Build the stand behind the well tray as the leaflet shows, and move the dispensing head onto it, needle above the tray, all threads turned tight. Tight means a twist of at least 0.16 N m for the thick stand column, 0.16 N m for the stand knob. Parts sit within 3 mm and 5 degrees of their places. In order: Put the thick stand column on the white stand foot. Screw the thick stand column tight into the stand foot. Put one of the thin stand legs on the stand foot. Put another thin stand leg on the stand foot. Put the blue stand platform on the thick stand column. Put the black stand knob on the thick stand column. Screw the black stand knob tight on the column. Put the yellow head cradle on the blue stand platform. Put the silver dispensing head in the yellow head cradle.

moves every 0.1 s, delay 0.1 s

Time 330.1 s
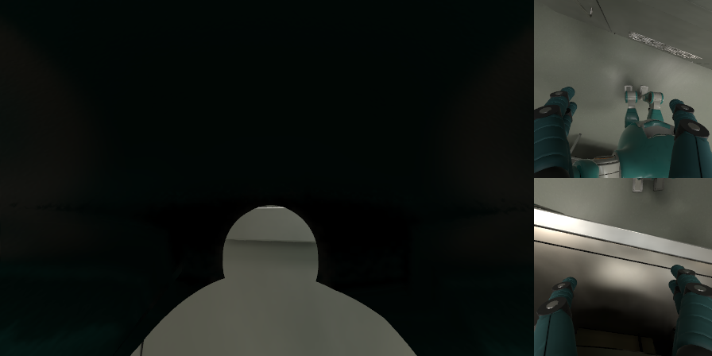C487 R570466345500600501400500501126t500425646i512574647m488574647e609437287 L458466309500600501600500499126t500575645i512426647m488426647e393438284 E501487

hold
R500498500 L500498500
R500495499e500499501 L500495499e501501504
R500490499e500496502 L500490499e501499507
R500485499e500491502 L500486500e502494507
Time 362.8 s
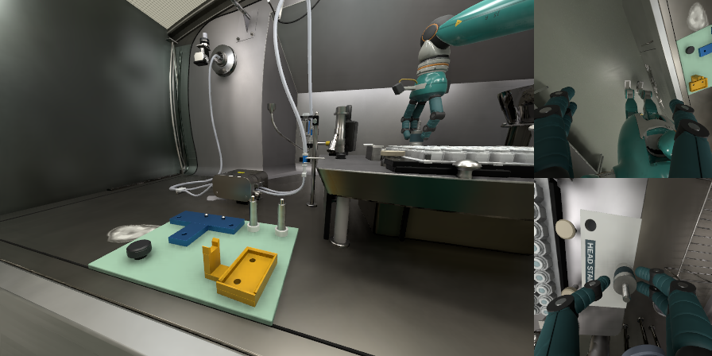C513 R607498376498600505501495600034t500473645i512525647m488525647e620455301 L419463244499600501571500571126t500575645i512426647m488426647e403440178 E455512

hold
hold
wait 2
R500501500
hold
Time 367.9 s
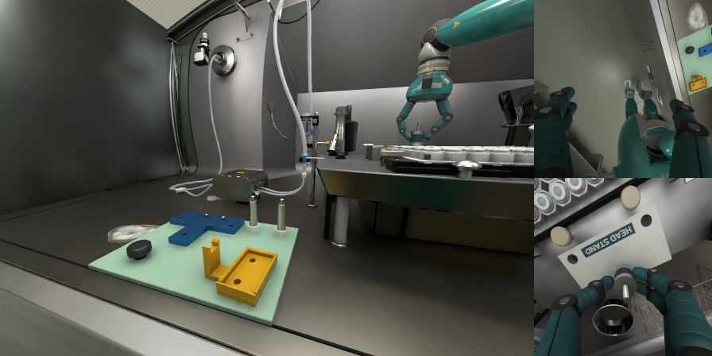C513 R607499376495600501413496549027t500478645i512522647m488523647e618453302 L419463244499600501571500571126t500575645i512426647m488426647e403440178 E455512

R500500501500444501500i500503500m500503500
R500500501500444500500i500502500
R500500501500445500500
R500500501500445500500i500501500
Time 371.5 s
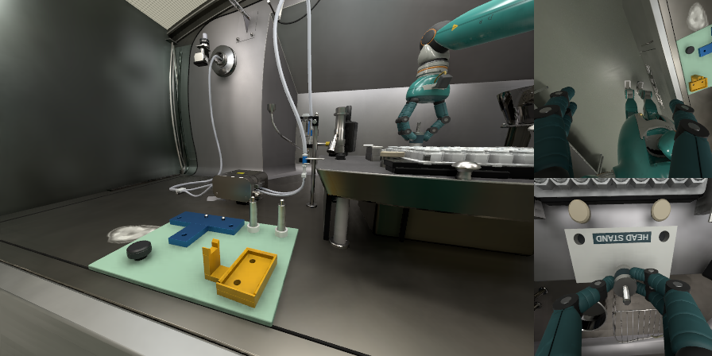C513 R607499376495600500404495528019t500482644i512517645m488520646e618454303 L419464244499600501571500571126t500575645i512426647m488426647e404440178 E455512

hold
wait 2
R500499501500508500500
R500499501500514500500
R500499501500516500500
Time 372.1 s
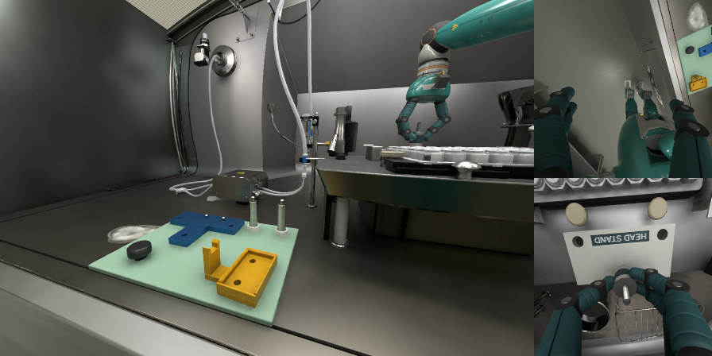C513 R607499376495600500407495537019t500482644i512516645m488520646e619454303 L419464244499600501571500571126t500575645i512426647m488426647e404440178 E455512

R501499501500515500500t500525488i500484493m500477490
R501499502500509500500
R501499502500504500500
hold
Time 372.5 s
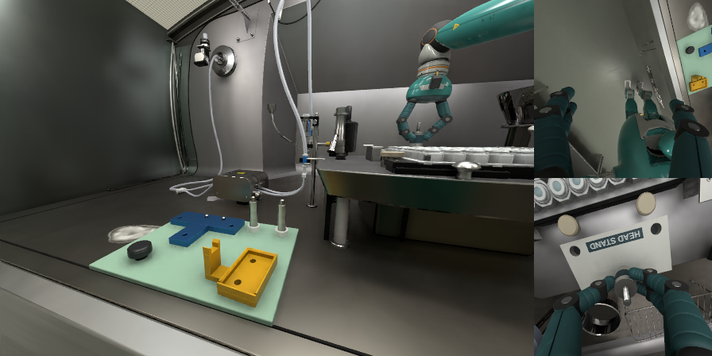C513 R607499376495600500413495548018t500482644i512515645m488521646e619453302 L419464244499600501571500571126t500575645i512426647m488426647e404440179 E455512

hold
Rt500513495i500492497m500487496
R501498502t500499500i500500501m500499500
R501497502t500499500i500502500m500501500
R501495502t500498500i500502500m500502500
R501483502t500497500i500503499m500503500
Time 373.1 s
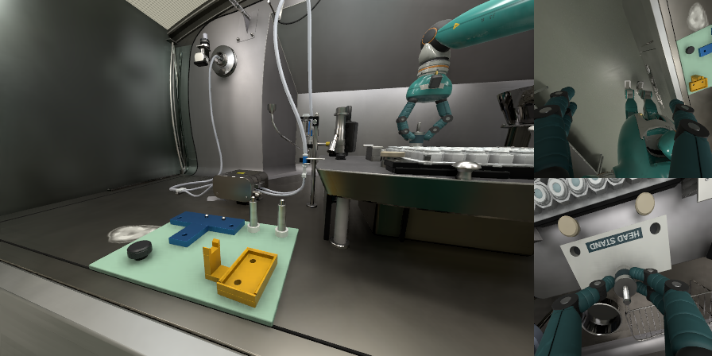C513 R607498376495600500413495549023t500480644i512518646m488523647e619453303 L419464244499600501571500571126t500575645i512426647m488426647e404440178 E455512

R499471500t500494500i500507499m500505500
R492467493500497500500t500493501i500508500m500504500
R482470485500493499500t500495501i500506501m500502500
R469480474500488499500
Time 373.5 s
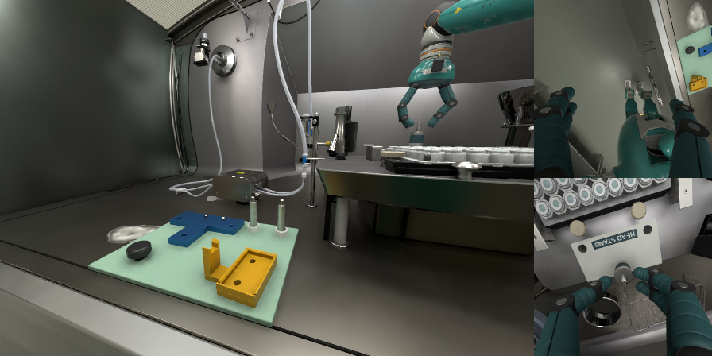C513 R605487374495600501412495547035t500474645i512525646m488527647e618452303 L419464244499600501571500571126t500575645i512426647m488426647e404440178 E455512

R458492465500484499500e512504486
R454501461500480500500
R452505461499478500500
R452506460499478500500
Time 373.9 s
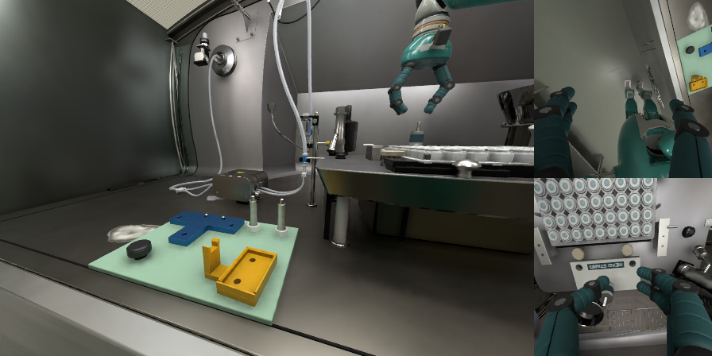C513 R587483359497600501403497523037t500472645i512527647m488527647e622453297 L419463244499600501571500571126t500575645i512426647m488426647e403440179 E455512

R451507460499478500500
R451507461499478500500e499502504
R451508461499478500500e495502509
R450508462499478500500e490499513
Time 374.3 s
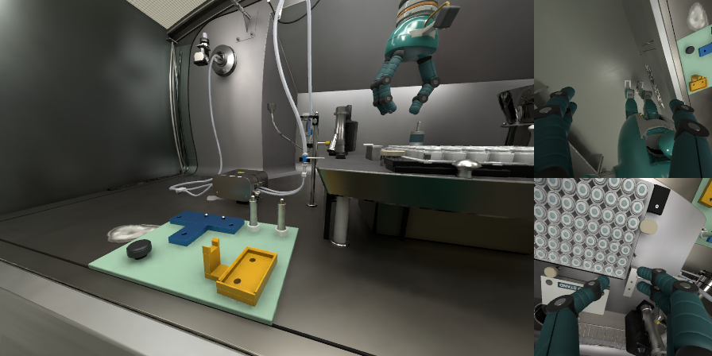C513 R566486342498600500400498491037t500472645i512527647m488527647e622454298 L419463244499600501571500571126t500575645i512426647m488426647e404440178 E455512

R448509463499476500500
R446509468499475500500
R444511473499475500500
R443515483500480500500
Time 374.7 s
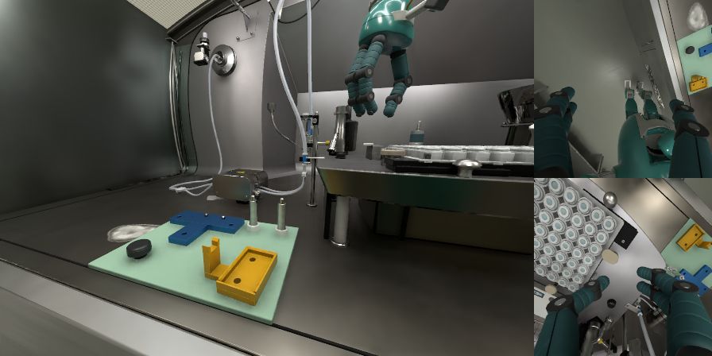C513 R544489327500600500410500457037t500472645i512527647m488527647e612451309 L419463244499600501571500571126t500575645i512426647m488426647e403440179 E455512

R442517495500486500500
R444519508500489500500e454496530
R449521516500490501500e455498525
R461522516501492501500
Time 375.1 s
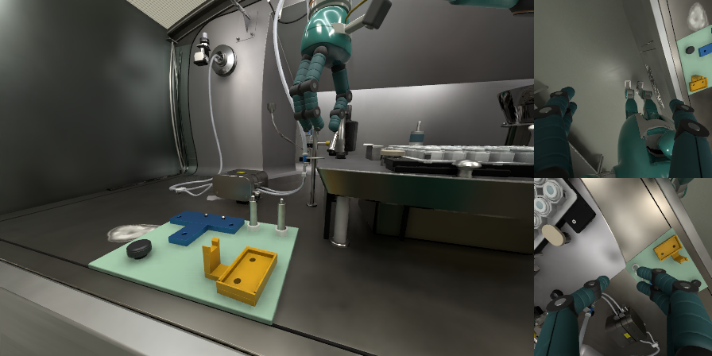C513 R520497327501600500421501438037t500472645i512527647m488527647e592449322 L419463244499600501571500571126t500575645i512426647m488426647e404440178 E455512

R474525513500494500500
R485524509
R492525505501499501500
R496526502
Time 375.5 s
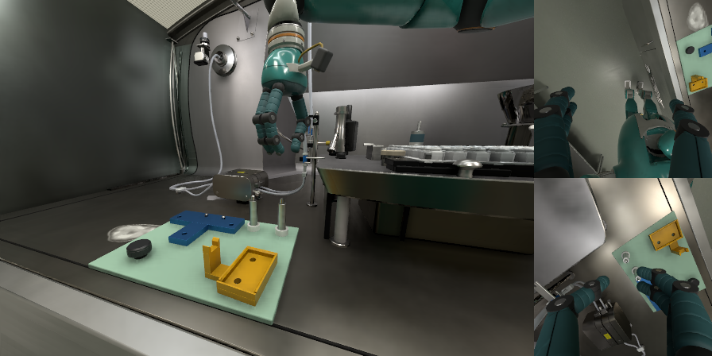C513 R509507331501600500426501433037t500472645i512527647m488527647e584452326 L419463244499600501571500571126t500575645i512426647m488426647e403440179 E455512

R499526500
R500525500
R500522500
R500514500
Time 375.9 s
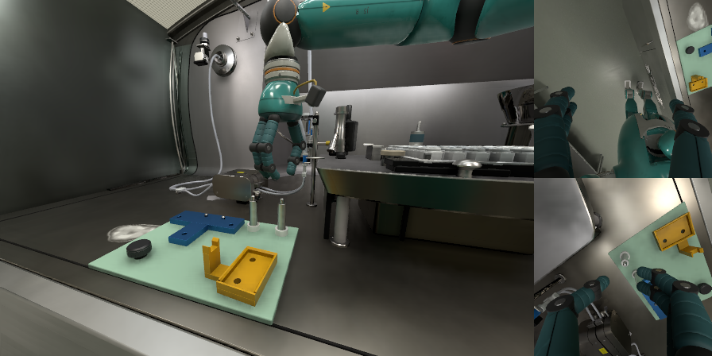C513 R509518332500600501426501433037t500472645i512527647m488527647e583455327 L419463244499600501571500571126t500575645i512426647m488426647e403440179 E455512

hold
hold
hold
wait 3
R501510498499499500500t500505500i500495500m500495500
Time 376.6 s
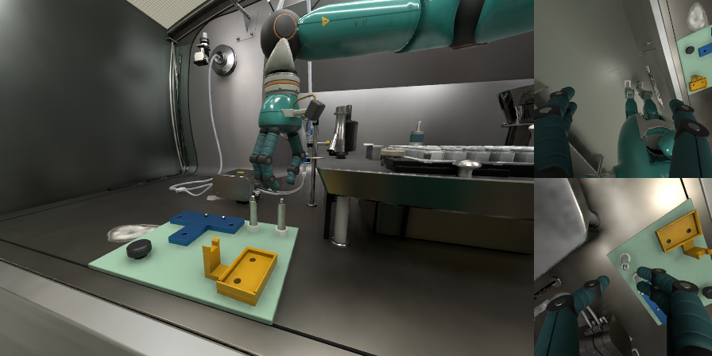C513 R509521332500600501426501433037t500472645i512527647m488527647e583455327 L419463244499600501571500571126t500575645i512426647m488426647e403440179 E455512

R502519497499498500500
R503523497t500505500i500495500m500495500
R502522498t500504499i500497499m500497499
R501518499t500510497i500492498m500492498
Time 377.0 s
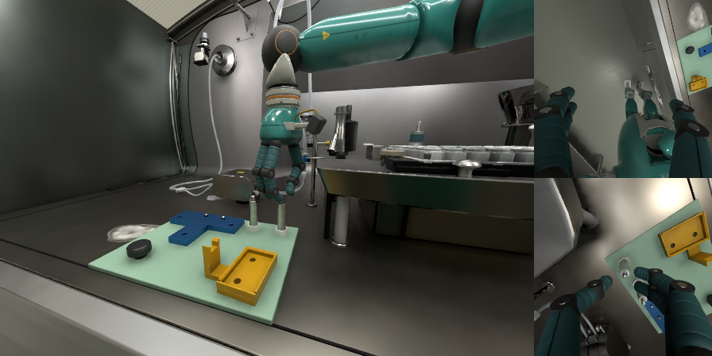C513 R510528331500600500427500431027t500477645i512522647m488522647e583458328 L419463244499600501571500571126t500575645i512426647m488426647e403440179 E455512

R500513499t500500501i500499500m500499500
Rt500498501
R500502500
Rt500498500
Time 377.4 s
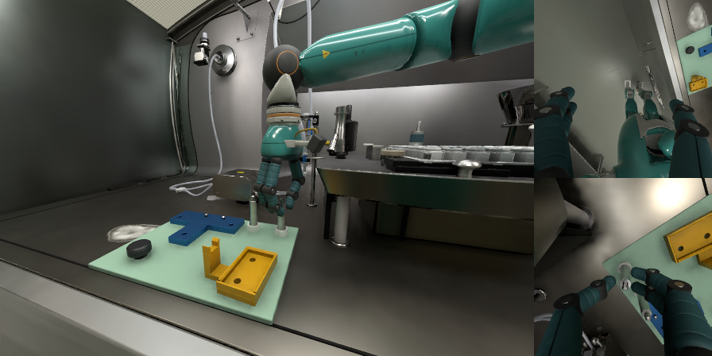C513 R510533330500600500427500431024t500479645i512520646m488520646e583459329 L419463244499600501571500571126t500575645i512426647m488426647e403440179 E455512

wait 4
Rt500508500i500492500m500492500
R500501500t500502500i500499500m500499500
Rt500505499i500496499m500496499
R500502500t500505500i500495500m500495500
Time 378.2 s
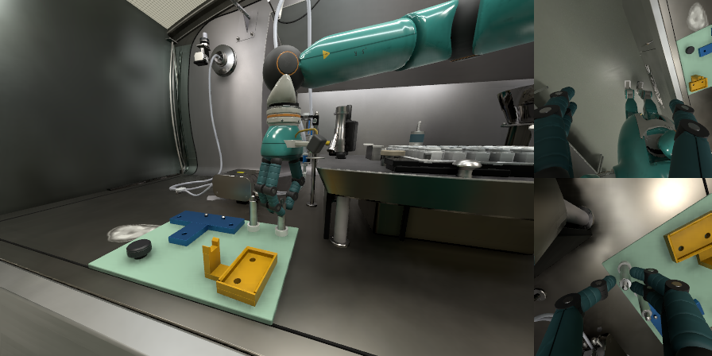C513 R510533330500600500427500432018t500482645i512517646m488517646e583459329 L419463244499600501571500571126t500575645i512426647m488426647e403440179 E455512

Rt500504500i500496500m500496500
Rt500504501i500496501m500496501
Rt500501500i500499500m500499500
Rt500505498i500496499m500497499
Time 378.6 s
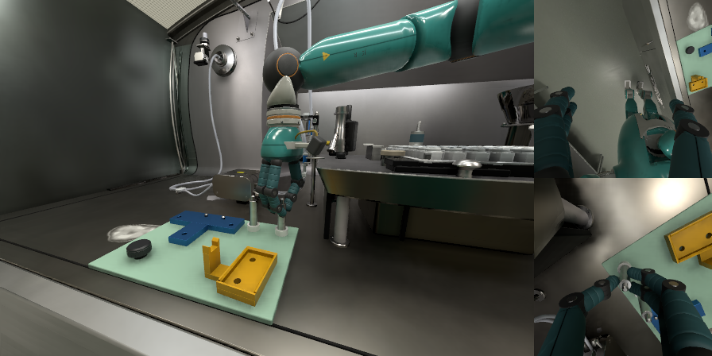C513 R510534330500600500427500431009t500487646i512513647m488513647e583459329 L419463244499600501571500571126t500575645i512426647m488426647e403440179 E455512

Rt500504498i500497498
R500497500t500505498i500496498m500496498
R500485500t500505498i500495498
R499471500t500506498m500495499e502488496
